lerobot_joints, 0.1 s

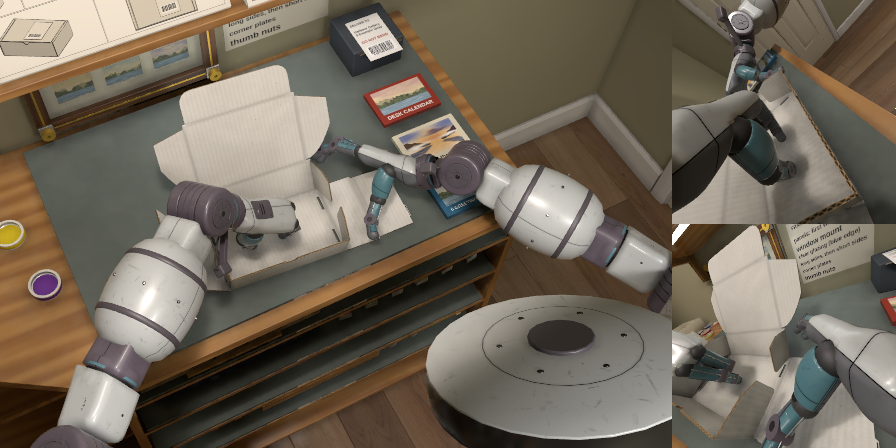R joints 50 44 -36 100 78 -37 35, 735 -116 858, -5 82 -58, 100 6 0, 119, tips 21 -45 130, 30 160 130, 5 160 132. L joints 77 37 -61 97 81 -62 -53, 720 38 853, 24 -3 -97, 9 100 -1, 24, tips 21 -27 153, 22 -88 155, 9 -55 93. Torso joints 462. Base. Camera -50 345 2261, 45 -26 -85, -46 -89 3
{"right_j1.pos": 50.4, "right_j2.pos": 44.4, "right_j3.pos": -36.5, "right_j4.pos": 99.7, "right_j5.pos": 78.0, "right_j6.pos": -36.7, "right_j7.pos": 35.3, "right_grip.pos": 100, "right_thumb_x.pos": 21.4, "right_thumb_y.pos": -44.8, "right_thumb_z.pos": 129.8, "right_index_x.pos": 29.9, "right_index_y.pos": 160.0, "right_index_z.pos": 130.3, "right_middle_x.pos": 5.3, "right_middle_y.pos": 159.9, "right_middle_z.pos": 131.8, "left_j1.pos": 77.4, "left_j2.pos": 37.5, "left_j3.pos": -61.1, "left_j4.pos": 97.2, "left_j5.pos": 80.7, "left_j6.pos": -61.5, "left_j7.pos": -53.0, "left_grip.pos": 20, "left_thumb_x.pos": 20.8, "left_thumb_y.pos": -27.1, "left_thumb_z.pos": 153.2, "left_index_x.pos": 22.1, "left_index_y.pos": -88.1, "left_index_z.pos": 155.0, "left_middle_x.pos": 8.5, "left_middle_y.pos": -54.6, "left_middle_z.pos": 93.0, "t1.pos": 462.2, "forward.pos": 0.0, "left.pos": 0.0, "turn_left.pos": 0.0}

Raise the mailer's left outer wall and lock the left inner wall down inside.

{"right_j1.pos": 51.0, "right_j2.pos": 42.5, "right_j3.pos": -37.6, "right_j4.pos": 99.6, "right_j5.pos": 74.4, "right_j6.pos": -36.6, "right_j7.pos": 38.0, "right_grip.pos": 100, "right_thumb_x.pos": 20.7, "right_thumb_y.pos": -44.9, "right_thumb_z.pos": 129.5, "right_index_x.pos": 30.0, "right_index_y.pos": 160.0, "right_index_z.pos": 130.3, "right_middle_x.pos": 5.4, "right_middle_y.pos": 159.8, "right_middle_z.pos": 131.7, "left_j1.pos": 77.1, "left_j2.pos": 37.3, "left_j3.pos": -61.3, "left_j4.pos": 96.6, "left_j5.pos": 80.6, "left_j6.pos": -61.3, "left_j7.pos": -53.4, "left_grip.pos": 18, "left_thumb_x.pos": 23.1, "left_thumb_y.pos": -28.8, "left_thumb_z.pos": 153.2, "left_index_x.pos": 21.4, "left_index_y.pos": -87.9, "left_index_z.pos": 154.7, "left_middle_x.pos": 8.4, "left_middle_y.pos": -54.6, "left_middle_z.pos": 92.3, "t1.pos": 461.6, "forward.pos": 0.0, "left.pos": -0.1, "turn_left.pos": 0.0}
